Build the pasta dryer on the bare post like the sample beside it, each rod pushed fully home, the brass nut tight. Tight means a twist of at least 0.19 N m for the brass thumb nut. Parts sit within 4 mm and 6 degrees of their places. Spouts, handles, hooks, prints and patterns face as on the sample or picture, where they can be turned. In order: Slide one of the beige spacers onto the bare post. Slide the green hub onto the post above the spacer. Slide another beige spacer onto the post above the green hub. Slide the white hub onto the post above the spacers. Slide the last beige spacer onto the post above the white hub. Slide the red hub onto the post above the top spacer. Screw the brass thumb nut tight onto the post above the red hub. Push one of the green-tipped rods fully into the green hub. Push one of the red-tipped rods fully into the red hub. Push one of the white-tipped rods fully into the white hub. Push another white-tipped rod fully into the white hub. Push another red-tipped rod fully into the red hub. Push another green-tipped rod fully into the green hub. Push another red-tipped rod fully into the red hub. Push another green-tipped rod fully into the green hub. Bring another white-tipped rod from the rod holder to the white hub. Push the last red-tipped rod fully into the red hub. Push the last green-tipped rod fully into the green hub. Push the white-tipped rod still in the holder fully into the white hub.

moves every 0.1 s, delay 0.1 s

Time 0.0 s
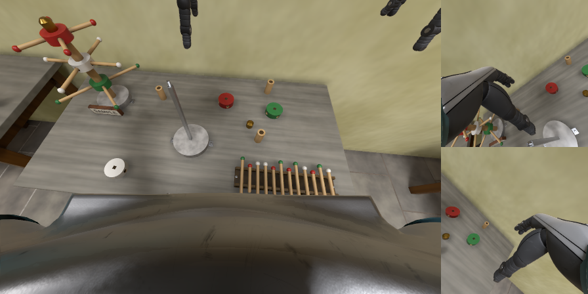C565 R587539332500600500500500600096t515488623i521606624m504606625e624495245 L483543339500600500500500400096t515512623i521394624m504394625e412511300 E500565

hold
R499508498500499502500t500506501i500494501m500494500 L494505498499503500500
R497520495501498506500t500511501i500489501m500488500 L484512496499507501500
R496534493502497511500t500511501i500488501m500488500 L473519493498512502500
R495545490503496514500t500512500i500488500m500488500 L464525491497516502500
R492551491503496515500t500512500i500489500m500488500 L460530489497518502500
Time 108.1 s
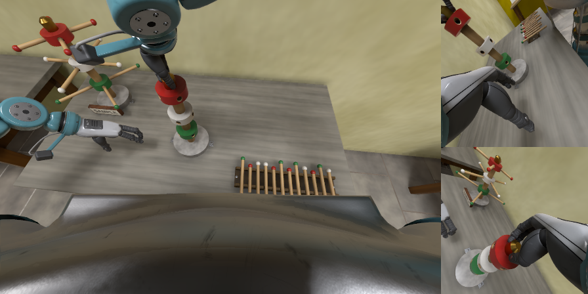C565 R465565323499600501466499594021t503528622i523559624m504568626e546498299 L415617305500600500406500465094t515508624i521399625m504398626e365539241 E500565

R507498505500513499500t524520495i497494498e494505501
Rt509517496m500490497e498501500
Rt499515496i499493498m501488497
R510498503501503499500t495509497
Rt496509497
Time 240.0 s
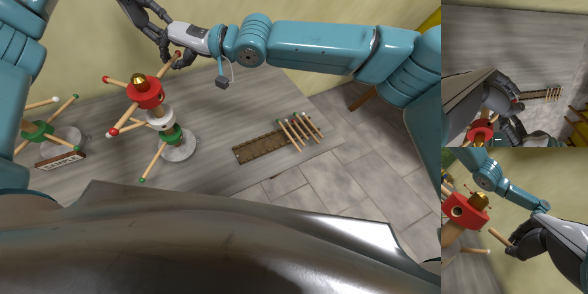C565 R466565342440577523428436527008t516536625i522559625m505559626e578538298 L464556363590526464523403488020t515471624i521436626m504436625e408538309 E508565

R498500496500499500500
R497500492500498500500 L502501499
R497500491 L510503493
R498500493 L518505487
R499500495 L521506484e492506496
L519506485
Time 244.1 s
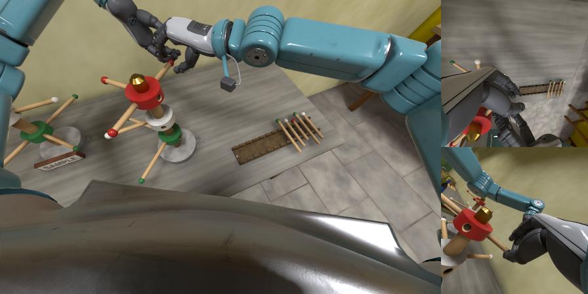C565 R468560334439577522428436526025t516527625i522567626m505567626e583541296 L469559347590526465522403486020t515471624i521436626m506435625e394544300 E508565

hold
Lm496501501
hold
Lm496502500
R498498496
R497497496
Lm496502499
hold
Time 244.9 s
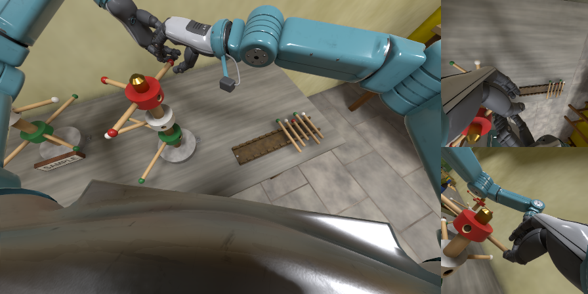C565 R467560334439577522428436526025t516527625i522567626m505567626e582542296 L469559347590526465522403486020t515471624i521436626m505435626e394544300 E508565

R499499497
hold
R504500496501499498500t499504499i499498499m499499499 L499500496m496502499
R515502495501496495500t500511498i499494499m500497499 L503500506
R525503496500495494500t500504499i500499500m500499500e518464494 L504499512
R530503498500495494500t501510497i500495498m500497499e520485492 L501498513m498501500
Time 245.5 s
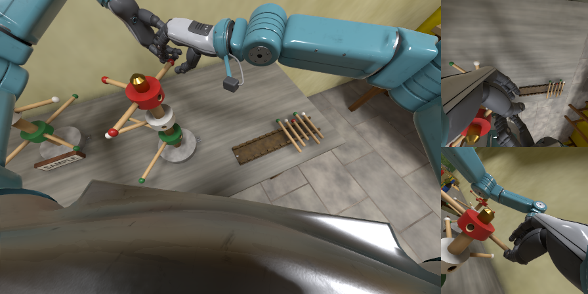C565 R470561333442578521425438523020t515530624i521564625m504565625e585536296 L470559349590525464522403487020t515471624i521436626m502436625e397544302 E508565

R529504497500494493500t499497501i500500501m500499501e520508491 L499499511m502499500
R529505497500493493500t500502500i500498500m500499500e518517491 L498499509m503499501
R536508496500492491500t500508498i500494499m500497499
R544514495500490489500t500496501i500501500m500499500 L500500501m502499500
R547519496500490489500
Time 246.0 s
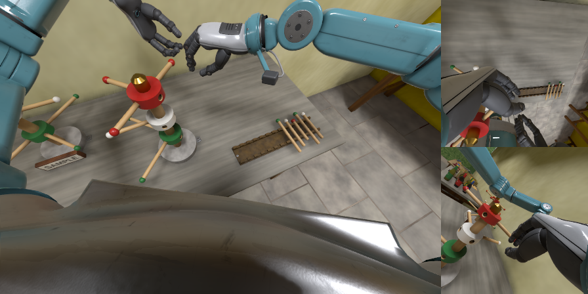C565 R487564332450586515416448514010t516536623i521560625m504563625e596537291 L470558354590526464523403488020t515471624i521436626m503436625e401542305 E508565

R546523498500490489500m500501501 L500500501
R544526498500490489500m500501500e515507489
R543528498500491489500e513504490
R542530499500491489500e511505490
R541532499500491490500e509506491
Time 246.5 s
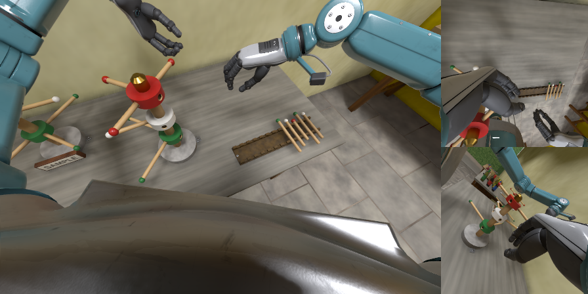C565 R512576330466594508406466498018t515530625i521563625m504563625e606543284 L470558354590526464523403488020t515471624i521436626m504435625e401542305 E508565

R541532499500492490500
R541532499500492490500
R541532499500491489500
R540532499500491489500
R541531499500492490500e504502496
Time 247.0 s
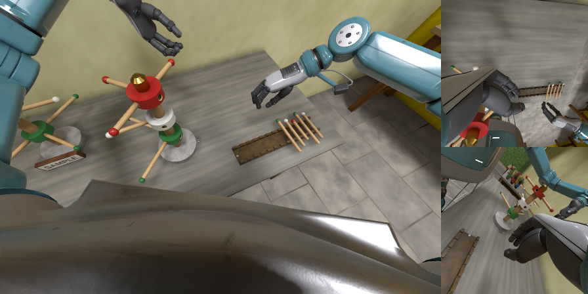C565 R535594330483598505403484482018t515530625i521563625m504563625e610547280 L470558354590526464523403488020t515471624i521436626m504435625e401542305 E508565

R541531499500492490500e503501497
R541531498500491490500
R540532498500491490500
R537534498500492490500
R532534499500494491500
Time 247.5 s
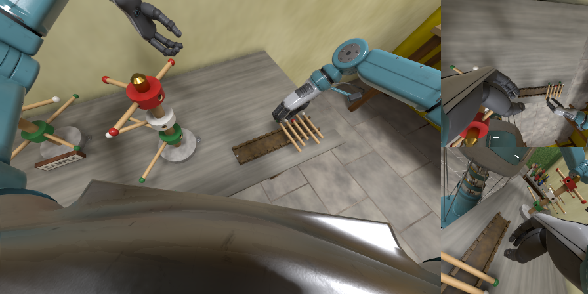C565 R558611329500600503406501466018t515530625i521563625m504563625e611550278 L470558354590526464523403488020t515471624i521436626m504435625e401542305 E508565

R522530499500496494500
R513524499500497497500
R505513500
R501504500501500499500
R500500500
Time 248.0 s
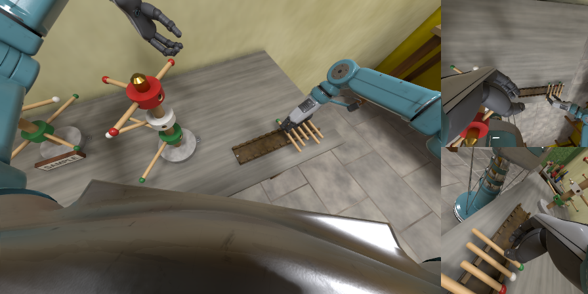C565 R569625329509600504409510459018t515530625i521563625m504563625e609554278 L470558354590526464523403488020t515471624i521436626m504435625e401542305 E508565

hold
hold
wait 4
R500500502
R501501502
hold
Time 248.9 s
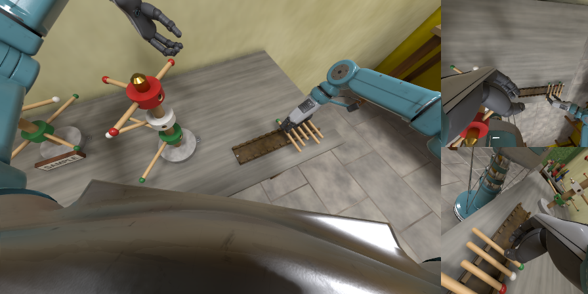C565 R569625329510599505409511460018t515530625i521563625m504563625e610554278 L470558354590526464523403488020t515471624i521436626m504435625e401542305 E508565

hold
hold
R501512501e496501504
R503524502e492508505
R502526502
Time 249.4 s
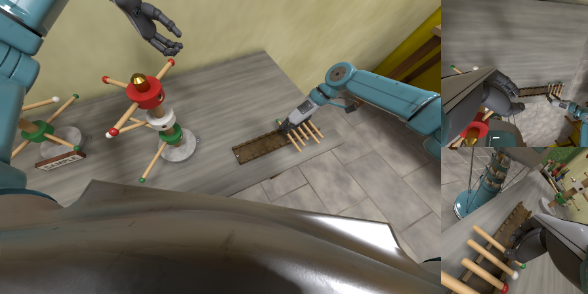C565 R570629330510599504409511460018t515530625i521563625m504563625e609555278 L470558354590526464523403488020t515471624i521436626m504435625e401542306 E508565

R501522500
R500512500
hold
hold
hold
Rt499506500i500496500m500495500 L490504504501500503500
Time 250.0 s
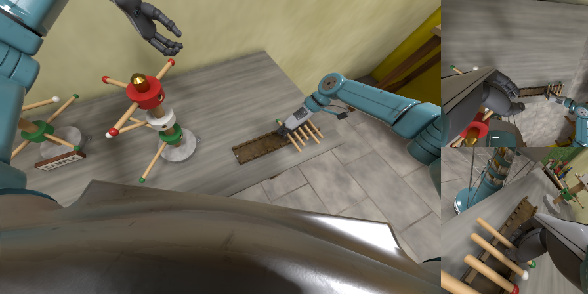C565 R570636330510599505409511460018t516531625i521563625m504563625e606559279 L470558354590526464523403488020t515471624i521436626m504435625e401542305 E508565

L479509507501499506500
R500500500t500506500i500496500m500495500 L469513509502498508500
Rt500506500i500495500m499500500 L462516508502499510500
Rt501504498i500498499m500499499 L457518503502499511500
R500498500t501508497i500496498m500497498 L456519495503499511500
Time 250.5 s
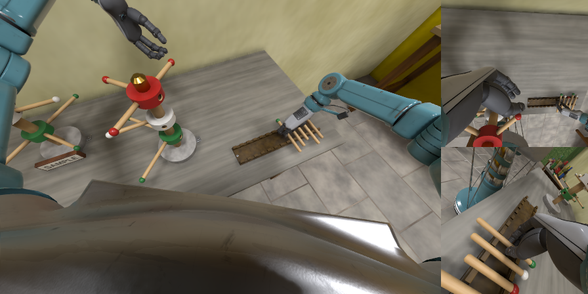C565 R570636330510599505409511460009t515535625i521559626m504560626e606559279 L455565358586538466536408486020t515471624i521436626m504435625e399541304 E508565

R500489500t501511496i500494497m501496498 L456519487503500511500
R499478500t501510497 L456518483503501511500e473498478
R494474501500501501500m500496499 L457517480502500510500
R487476504499502502500 L457516479502500510500
R474481507499505504500 L457517480502500510500
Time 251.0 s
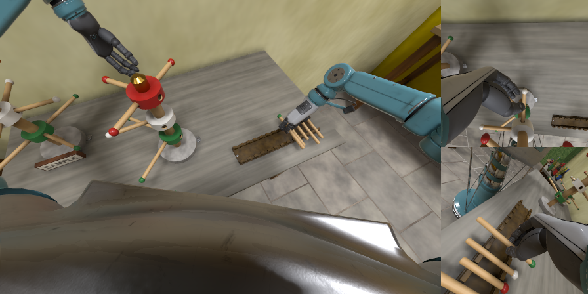C565 R569627330509600505409510461008t515536624i522559625m504560625e608556279 L431575350577556469553417482020t515471624i521436626m504435625e385541293 E508565

R462486510500508506500e492498508 L457516480502500509500
R455491512500510508500e488501509 L458515480502499508500
R452494513500511508500e485505510 L461513481501499508500
R451495513500512508500e484507510 L470510485501499506500
R451496513500511508500e484507509 L479507490501499504500
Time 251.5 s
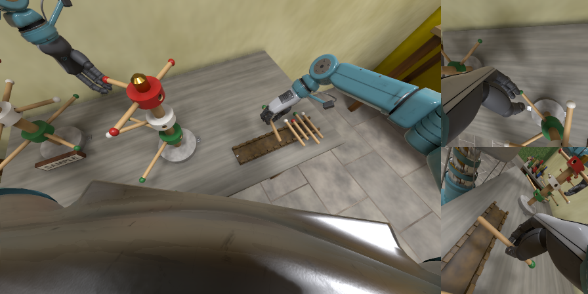C565 R546621336497600503403498476008t515536624i522559625m504559625e603555283 L409584339567568472566427480020t515471624i521436626m504435625e374540278 E508565

R451496513500511509500e482508509 L489503495
R451496513500511509500e481508509 L496501498500500501500
R451495512500511508500 L500500500
R450496512501511508500
R450495513501511508500
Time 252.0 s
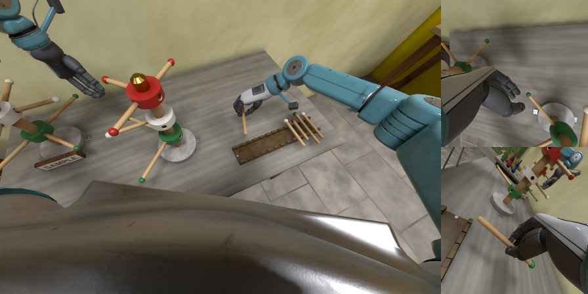C565 R519618343483598504401483497008t515536624i522559625m504559625e593559288 L404585337566571473568429480020t515471624i521436626m504435625e372539274 E508565

R451496513500511508500
R451496512500512508500e474504508
R451496512501512508500e473503507
R451495513501511508500e470504506
R451496511501511508500e468505505
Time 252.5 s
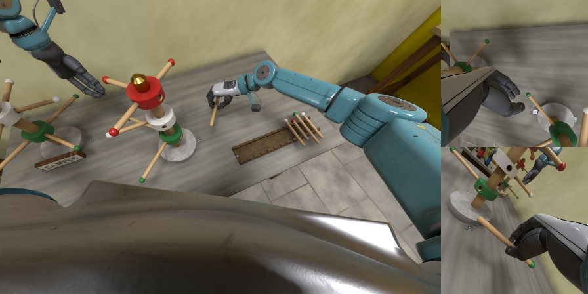C565 R491616349470595509407469518008t515536624i522559625m504559625e578563293 L404585337566571473568429480020t515471624i521436626m504435625e372539274 E508565

R453497508501510508500e470504504
R457497503500509507500
R467498496500507505500
R479498491501504503500
R490499493
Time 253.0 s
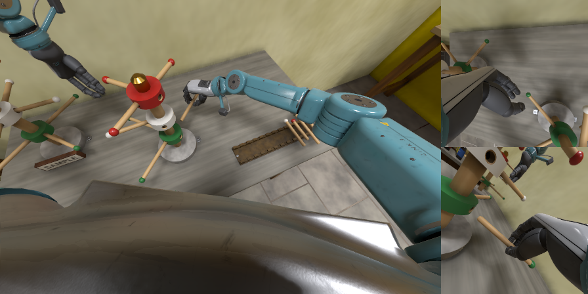C565 R469614351461591515415458532008t515536624i522559625m504559625e564564294 L404585337566570473568429480020t515471624i521436626m504435625e372539274 E508565

hold
hold
hold
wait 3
R498500496501501499500
R497500493502501499500
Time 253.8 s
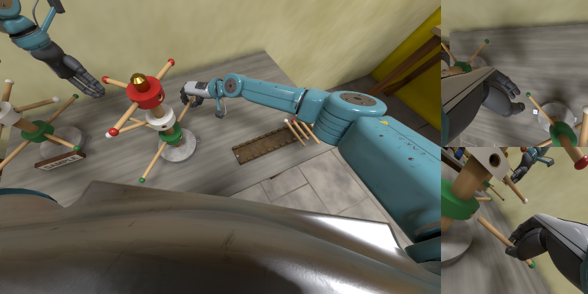C565 R468614350460591515415458532008t515536624i522559625m504559625e563563295 L404585337566570473568429480020t515471624i521436626m504435625e372539274 E508565

R497500491502500499500
R498500492
hold
hold
hold
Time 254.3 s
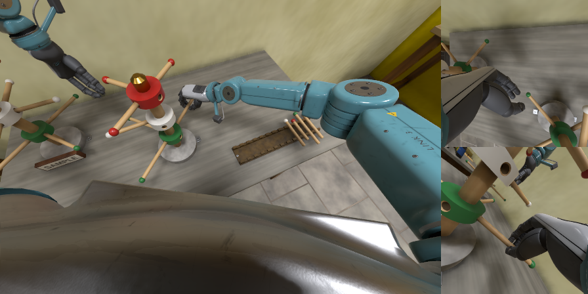C565 R467614346462591518415458532008t515536624i522559625m504559625e564558297 L404585337566570473568429480020t515471624i521436626m504435625e372539274 E508565

L499490502496499499500
L499478505491497498500
R500500500 L499471506488497498500
L499470506487497497500e515488525
L503471508489497496500e515478523
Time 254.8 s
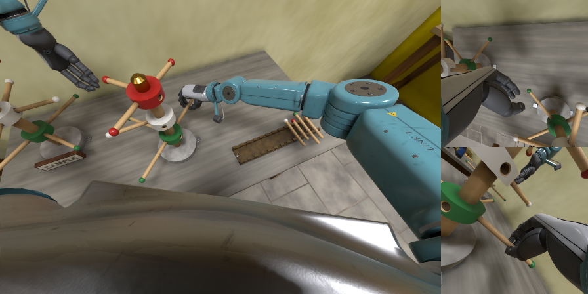C565 R467614346462591518415458532008t515536624i522559625m504559625e564558297 L404577339568566468567426490020t515471624i521436626m504435625e375539280 E508565

L508475511491496496500e516473521
L516483515495496495500e516478520
L526492521498495494500e518489520
L534501525502495493500
Rt500510497m501495498 L540509527506495493500
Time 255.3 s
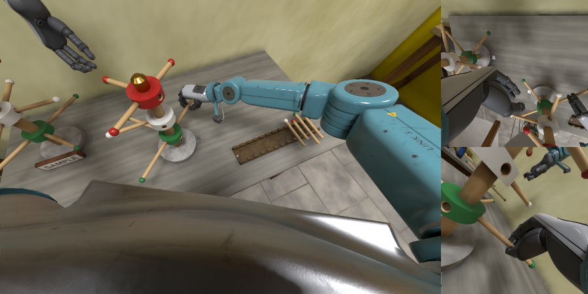C565 R467614346462591518415458532008t515536624i522559625m504559625e564558297 L411566346576554465560420505020t515471624i521436626m504435625e384528292 E508565

L542515526508495493500
L543518526508496493500
L544521525509497494500
L544523522509497496500
L544524519507498498500
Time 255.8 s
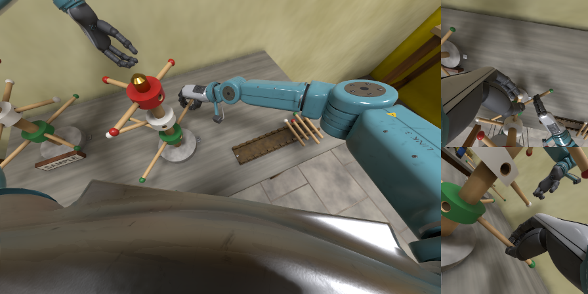C565 R467614346462591518415458532008t515536624i522559625m505559625e564558297 L434573361585548477549413498020t515471624i521436626m504435625e392533299 E508565

L543527517506500501500e520508514
L543529515505502503500e524507515
L543531511504503506500
L543533507503504508500
L542534504502505511500
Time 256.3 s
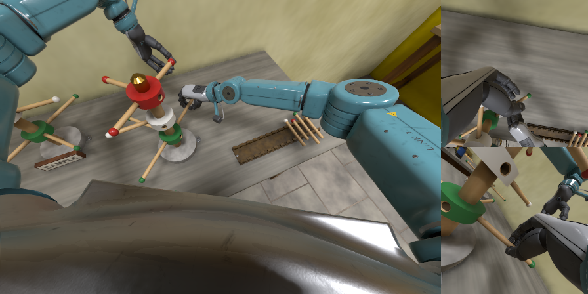C565 R467614346462591518415458532008t515536624i522559625m505559625e564558297 L460590370582554480553416488020t515471624i521436626m504435625e407540309 E508565

L540535502501505512500
L539534501501506512500
L532529499501505510500
L524522496500503507500
L513513497500502504500
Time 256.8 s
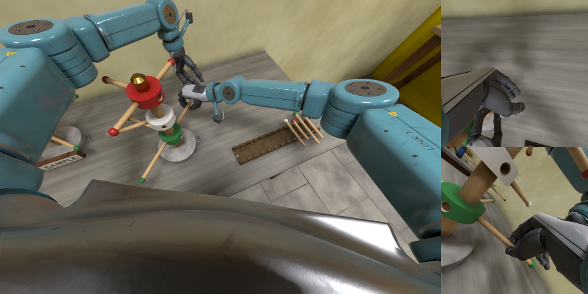C565 R467614346462591518415458532008t515536624i522559625m505559625e564558297 L478607370568568474566427481020t515471624i521436626m504435625e426544314 E508565

hold
L500501500
hold
hold
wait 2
L499499499
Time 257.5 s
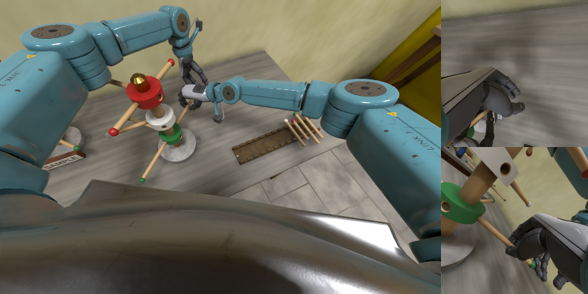C565 R467614346462591518415458532008t515536624i522559625m505559625e564558297 L481610369565570473568429480020t515471624i521436626m504435625e430545315 E508565

L499499498
L498500496
L498500495
L498501495e493496499
R500500500 L498501494
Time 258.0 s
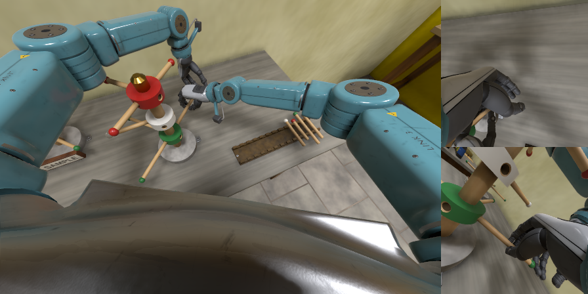C565 R467614346462591518415458532008t515536624i522559625m505559625e564558297 L480610368566570473568429480020t515471624i521436626m505435625e427545315 E508565

R500500499 L497501493
R499500498 L497501491m499500501
L497501492
hold
L498502494m498501500
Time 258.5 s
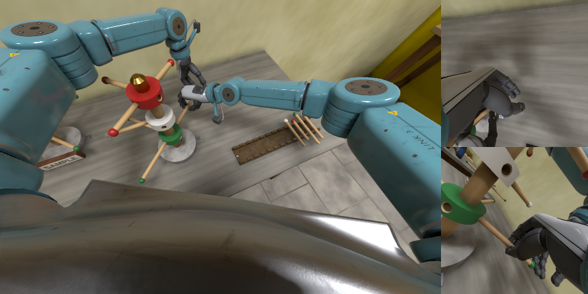C565 R466614345462591518415458532008t515536624i522559625m505559625e564557297 L480610366566570473567429479020t515471624i521436626m506435626e424544314 E508565

Lm497502499
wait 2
Rt500505499i499498500m500498499
Rt501500500i500500501m500499500 Lm497501500
Rt500499500i500501500m500501500
Rt500499500i500502500m500502500 Lm496501499
Rt499498500m500503500
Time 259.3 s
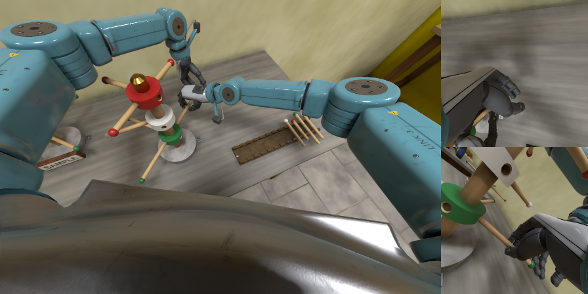C565 R466614345462591518415458532011t516534625i522560625m505560625e564557296 L480610366566570473567429478020t515471624i521436626m505436626e424544314 E508565

Rt499497500i500503500m500503500 Lm496501499
Rt499493500i500506500m500506500
Ri500505500 Lm497499501
Rm499503500
hold
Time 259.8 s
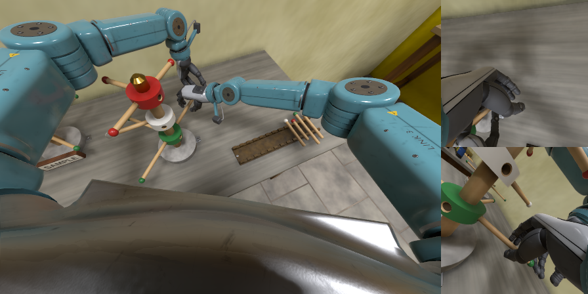C565 R466614346462591518415458532024t515527625i521567625m504567625e564557297 L480610366566570473567429479019t515471624i521436626m503438625e424544314 E508565

Lm498498501
Lm498497501
L498501495
R499499498 L497501494m499497501
R500495496 L496501491m499497501
R502489494e502473507 L495501486m499496501
R503486493e500461509 L493502482m499497501
R504485493e496458508 L493502482m499497500
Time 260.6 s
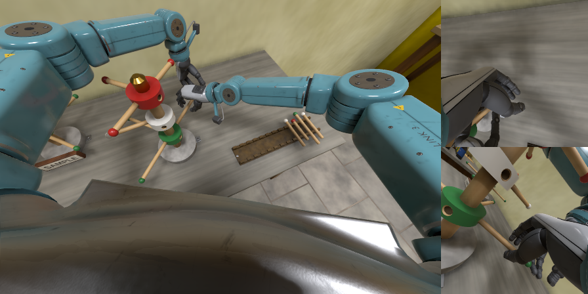C565 R467612344462591518415458532024t515527625i521567625m504567625e564552298 L479610364566570473567429479020t515471624i521436626m503436626e421544313 E508565

R504490495e496468504 L494502485m499498500
R503495497e498484501
Re500497500 Lm498499500
R499499498
Lm497500500
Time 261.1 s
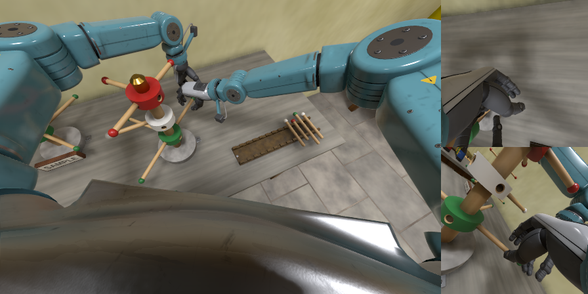C565 R468608343462591518415458532024t515527625i521567625m504567625e563539300 L478610361566570474567429477021t515471624i521436626m506434626e417544312 E508565

L496503491m496501500
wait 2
Lm495501500
R498498497 Lm495502500
Lm496502499
R499498497 Lm496502499
